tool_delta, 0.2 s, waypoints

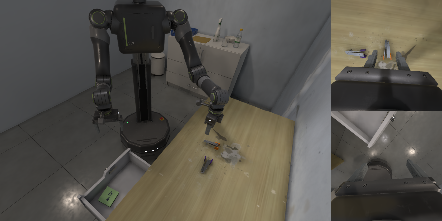R -261 650 581, 0 100 0, -98 0 -19, 110. L 261 632 591, 0 100 0, 53 0 85, 50. Camera 900, 3 66 75, 100 -5 0

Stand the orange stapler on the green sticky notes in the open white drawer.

R501501520500500500500 L500500519
